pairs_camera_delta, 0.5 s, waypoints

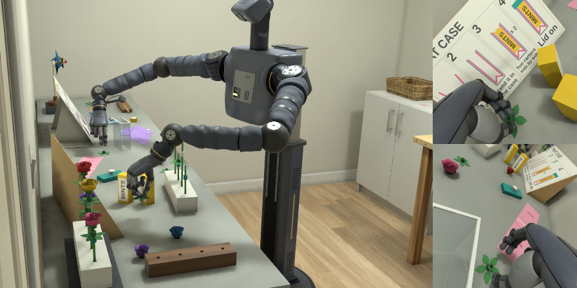R -497 -12 2315, -2 96 29, 17 29 -94, 41, tips 15 19 125, 23 75 125, 7 74 125, -10 40 66, -22 39 59. L -245 156 1691, -3 96 29, 99 -2 17, 7, tips 16 -32 125, 24 -55 126, 7 -53 126, -9 -41 61, -21 -40 55. Base. Camera 732, 2 -96 -29

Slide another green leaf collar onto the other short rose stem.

R: position x=+0 y=+0 z=+0 grip=-1 thumb thumb_x=+0 thumb_y=+0 thumb_z=+0 index index_x=+0 index_y=-1 index_z=+0 ring ring_x=+0 ring_y=+0 ring_z=+0 little little_x=+0 little_y=+0 little_z=+0 | L: position x=+54 y=-94 z=-1 rotation rx=+0.1 ry=+0.1 rz=-0.1 grip=-7 thumb thumb_x=+0 thumb_y=-6 thumb_z=-1 index index_x=+0 index_y=+3 index_z=-1 middle middle_x=+0 middle_y=+3 middle_z=-1 ring ring_x=-1 ring_y=-1 ring_z=-2 little little_x=+0 little_y=-1 little_z=-1 | base forward=+0 left=+0 turn_left=+0.0
